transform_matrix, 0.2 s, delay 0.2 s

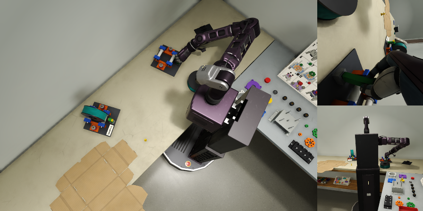R 341 -289 74, 58 5 -81, -6 100 2, 2, tips 14 28 104, 13 49 105, 5 37 56, -9 35 50, -18 34 45. Base. Camera 88 358 1305, 15 -25 -96, -86 -50 -1
matrix: -0.810 -0.060 0.583 0.341 -0.037 0.998 0.051 -0.289 -0.585 0.020 -0.811 0.074; gripper: 0.002; thumb: 0.014 0.028 0.104; index: 0.013 0.049 0.105; middle: 0.005 0.037 0.056; ring: -0.009 0.035 0.050; little: -0.018 0.034 0.045
base: 0.000 0.000 0.000

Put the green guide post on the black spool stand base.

matrix: -0.707 -0.064 0.704 0.333 -0.032 0.998 0.058 -0.289 -0.707 0.018 -0.707 0.074; gripper: 0.000; thumb: 0.014 0.033 0.103; index: 0.013 0.044 0.104; ring: -0.009 0.035 0.049; little: -0.017 0.034 0.045
